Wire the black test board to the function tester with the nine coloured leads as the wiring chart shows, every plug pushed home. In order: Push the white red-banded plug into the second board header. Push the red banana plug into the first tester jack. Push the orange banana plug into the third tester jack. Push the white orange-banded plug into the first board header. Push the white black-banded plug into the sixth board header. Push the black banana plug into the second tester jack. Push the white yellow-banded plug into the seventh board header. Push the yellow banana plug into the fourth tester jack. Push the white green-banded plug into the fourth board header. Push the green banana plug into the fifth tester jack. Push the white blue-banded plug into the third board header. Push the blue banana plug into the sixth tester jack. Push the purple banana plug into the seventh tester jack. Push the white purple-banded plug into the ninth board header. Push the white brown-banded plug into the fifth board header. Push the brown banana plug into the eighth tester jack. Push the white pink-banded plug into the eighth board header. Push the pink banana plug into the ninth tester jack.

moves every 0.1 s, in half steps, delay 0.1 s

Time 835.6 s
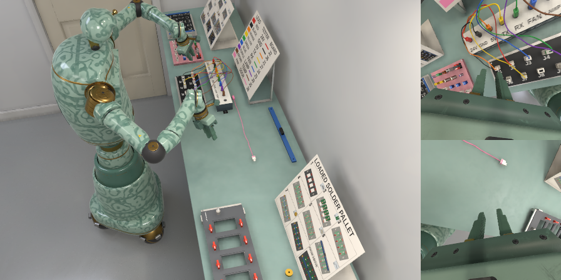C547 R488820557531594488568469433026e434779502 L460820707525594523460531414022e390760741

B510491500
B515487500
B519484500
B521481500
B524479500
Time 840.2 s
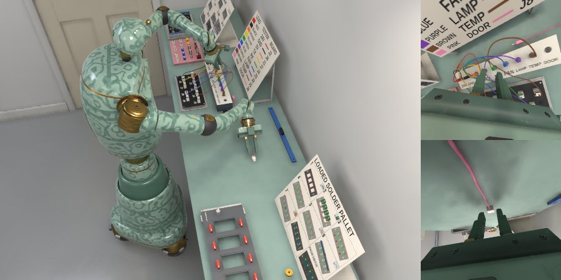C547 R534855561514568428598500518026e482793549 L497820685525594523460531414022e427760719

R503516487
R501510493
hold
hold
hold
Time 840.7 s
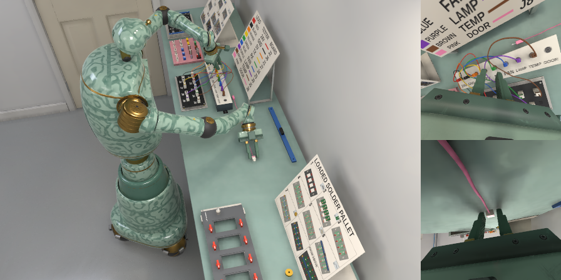C547 R535858559514568428598500519026e482794547 L497820685525594523460531414022e427760719

R499500502500500500474
hold
hold
hold
hold
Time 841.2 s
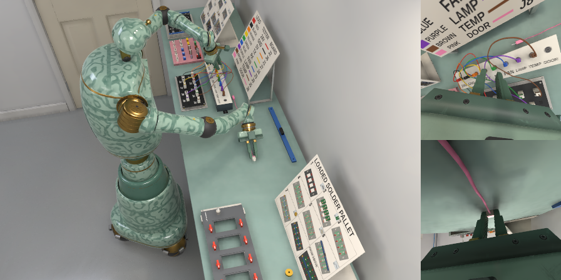C547 R535858559514568428598500519015e482794548 L497820685525594523460531414022e427760719

hold
R497490500505504497500
R493480502511510494500
R489466504518516489500
R485460505524522484500
R486462504531528479500
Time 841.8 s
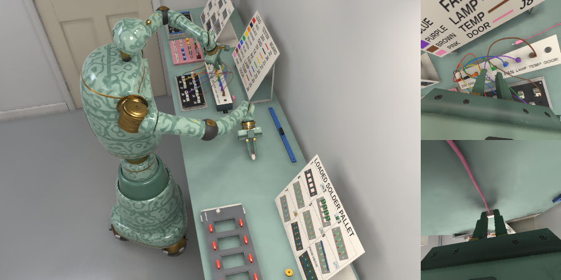C547 R533854559513573432599494513015e484793541 L497820685525594523460531414022e427760719

R489472504535532475500
R490476505538534475500
R490478505538532475500
R492478506538532475500
R492478503538534475500
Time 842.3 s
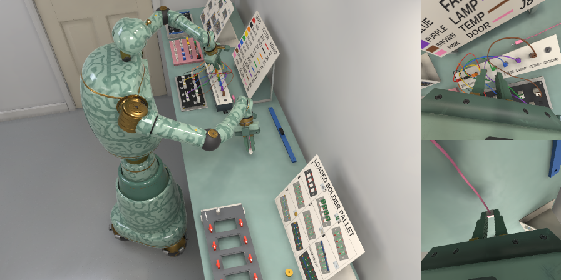C547 R531847561515588454595474481015e486789523 L497820685525594523460531414022e427760719

R493476505538534475500
R493476505538532475500
R493476505538532475500
R495476503538532475500
R496474505538532475500
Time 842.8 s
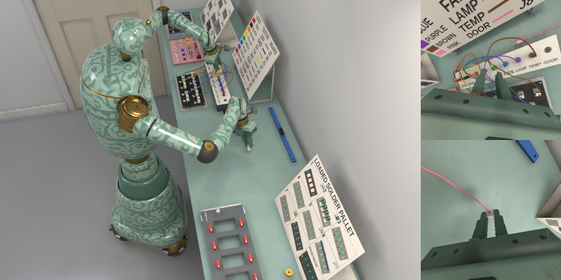C547 R529841562526594480576467444015e483789507 L497820685525594523460531414022e427760719

R496472505538532475500
R495472503537530473500
R495474503535528475500
R496478502530524478500
R499482502524520484500
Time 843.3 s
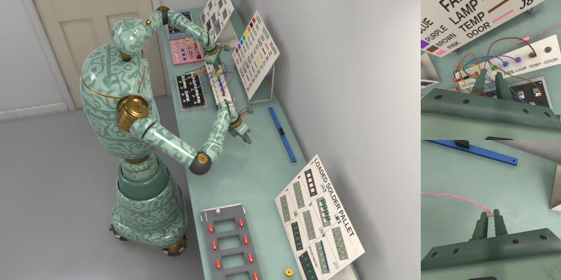C547 R528834563545589501549476416015e477791495 L497820685525594523460531414022e427760719

R499488502516514490500
R498492499509508492500
R497496500504504495500
hold
hold
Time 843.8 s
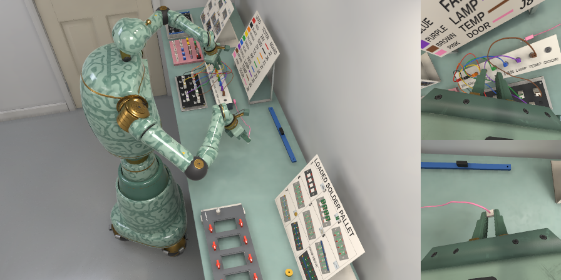C547 R527831563554584507537484408015e473793491 L497820685525594523460531414022e427760719

hold
hold
hold
B500498500
B500490500
B500478500
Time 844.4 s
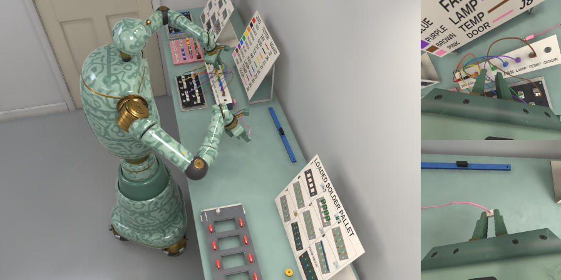C547 R528831563554584507537484408015e474793491 L497820685525594523460531414022e427760719

B500465500
B500455500
B500450500
B500450500
B500455500
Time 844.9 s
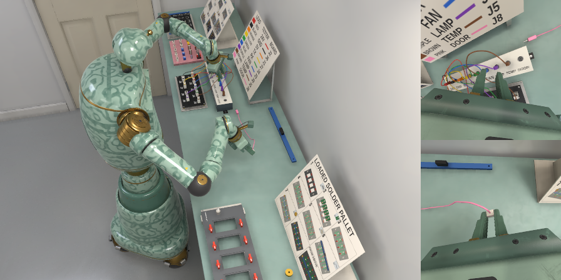C547 R531831542554584507537484408015e477793473 L501820664525594523460531414022e430760700

B500464500
B500477500
hold
hold
hold
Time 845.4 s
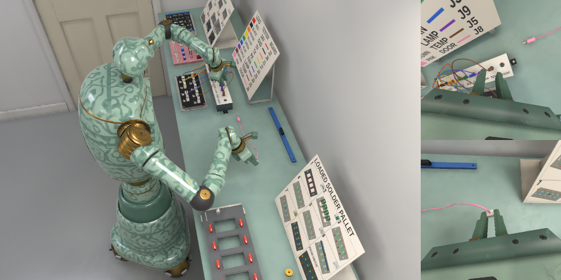C547 R534831529554584507537484408015e480793457 L503820651525594523460531414022e433760685

hold
hold
hold
hold
L501504496503502503500
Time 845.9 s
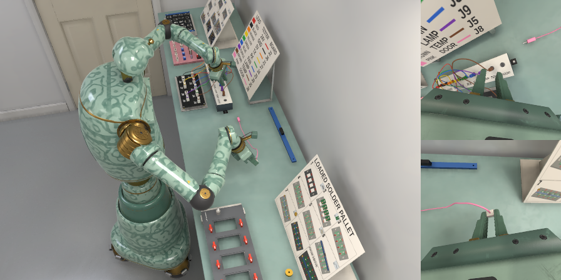C547 R534831530554584507537484408015e480793458 L503820651525594523460531414022e433760685

L505508488505506507500
L510518477509512514500
L515526468514518520500
L518534458517524526500
L522540450522528530500
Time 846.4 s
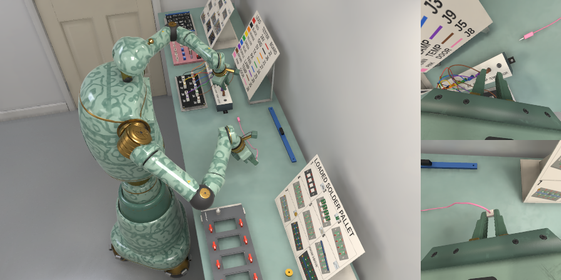C547 R534831530554584507537484408015e480793458 L505825646517595528448533421022e441760681

L526544446525528532500
L527544444524530534500
L526542446524530534500
L526542446525530532500
L526544446525532532500
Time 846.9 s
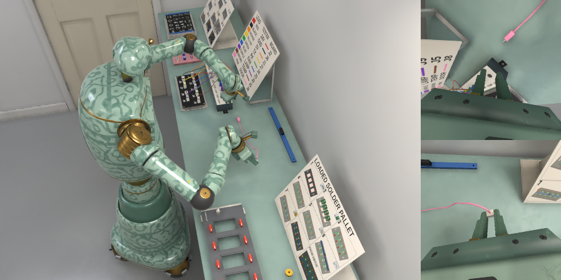C547 R534831530554584507537484408015e480793458 L512836632498589546421527445022e462765660

L528542447525532532500
L527544451524530534500
L523544459523530531500
L516544469520526528500
L511538478517522523500
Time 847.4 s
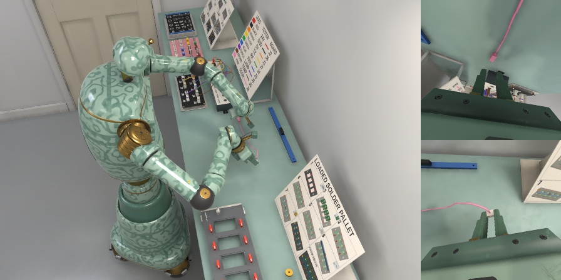C547 R534831530554584507537484408015e480793458 L519848620489575565404508474022e473776630

L508528488512516513500
L505516494509512508500
L501508498
hold
hold
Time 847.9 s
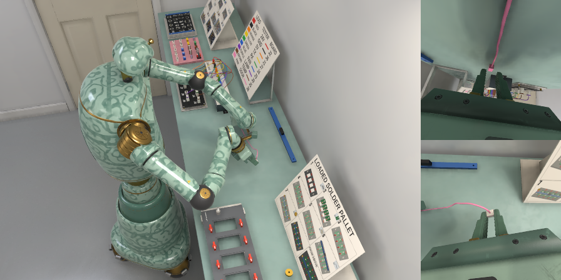C547 R534831530554584507537484408015e480793458 L520853617488568572401500484022e473785615

hold
L498504511
L497508521
L496514523
L497514519
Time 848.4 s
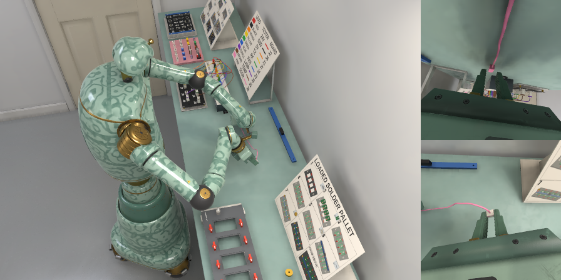C547 R534831530554584507537484408015e480793458 L520855620489568572401500484022e472785617

L497514513500498500500
L496514510
hold
hold
L500500500
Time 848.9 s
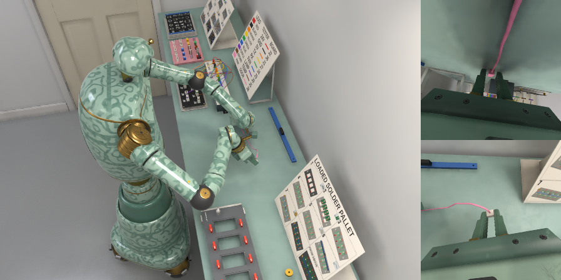C547 R534831530554584507537484408015e480793458 L519858622488568572401500484022e472787618

L500500500500500500478
hold
hold
hold
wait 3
R496494507503502497500 L497490497495498496500
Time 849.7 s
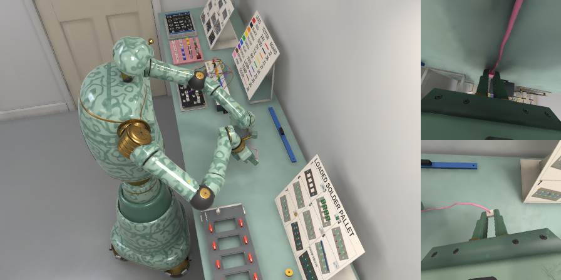C547 R534831530554584507537484408015e480793458 L519858622488568572401500484011e472787618

R491490513505504497500 L494478495492492491500
R489486519507506495500 L492466491488486484500
R489486522508508494500 L489458488483480477500
R489486522509508492500 L488458487480474472500
R487486524509508492500 L489462485475470468500
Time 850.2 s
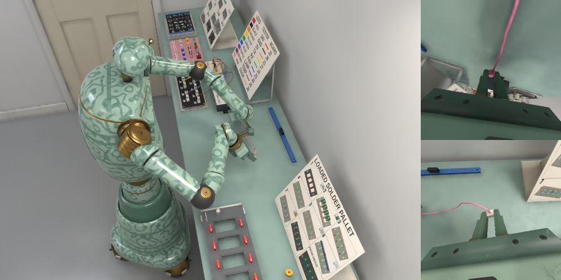C547 R532828534557581509532488406015e480794459 L518851620491577564405511472011e473781628

R487484524509508492500 L490466484474468466500
R486484522508508494500 L490466484475468465500
R487484521508508494500 L490466484475468465500
R487486524509508492500 L492466485473468463500
R487486524509510492500 L495466485472468465500
